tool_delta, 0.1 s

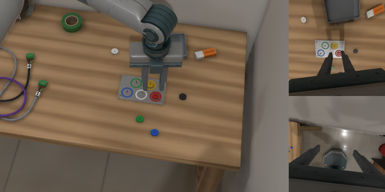R 141 857 143, 0 100 0, -15 0 -99, 128. L 53 1106 691, 0 100 0, 100 0 2, 33. Camera 1152, 2 86 51, 100 -3 0

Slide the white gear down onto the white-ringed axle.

R500500500500500500500 L540470487500500500500
